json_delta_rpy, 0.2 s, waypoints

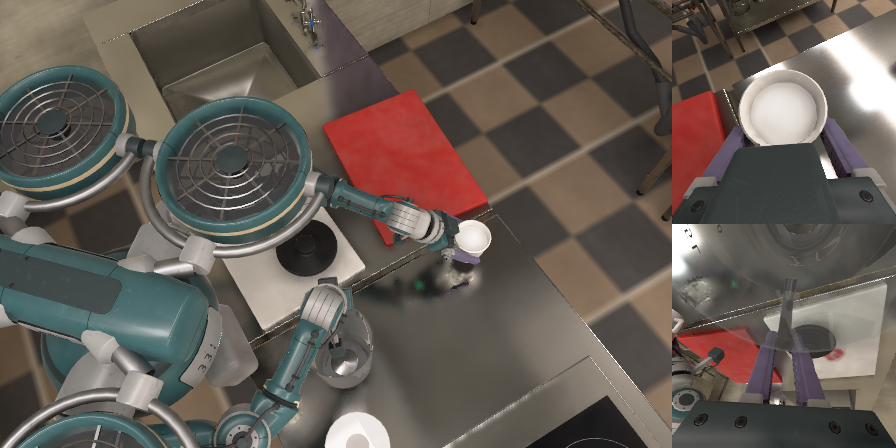R 282 200 172, -9 42 -90, -94 -33 -6, 18. L 523 421 74, 63 26 -73, 37 -93 0, 70. Camera 464 -136 1204, -20 42 -89, 96 28 -8

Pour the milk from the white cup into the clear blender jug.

{"right": {"position": {"x": -15.0, "y": -6.8, "z": -1.0}, "rotation": {"roll": -0.1, "pitch": -0.5, "yaw": 9.5}, "grip": 0.00}, "left": {"position": {"x": -5.7, "y": -15.2, "z": 9.0}, "rotation": {"roll": 0.0, "pitch": 0.0, "yaw": -8.0}, "grip": 0.75}}
